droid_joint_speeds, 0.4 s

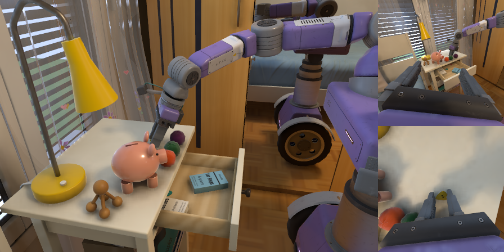R joints 8 92 59 57 78 -57 33, 656 52 105, 40 14 -91, 39 -92 3, 30. L joints 89 26 -3 133 62 88 -19, 219 371 285, 89 -45 -7, -45 -83 -33, 94. Torso joints 134. Camera 393 712 516, 20 -86 -46, -97 -22 -2

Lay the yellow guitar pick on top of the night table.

[0.01, 0.00, 0.00, 0.02, -0.01, 0.00, 0.01, 0.54, 0.00, 0.00, 0.00, 0.00, 0.00, 0.00, 0.00, 0.00, 0.000]
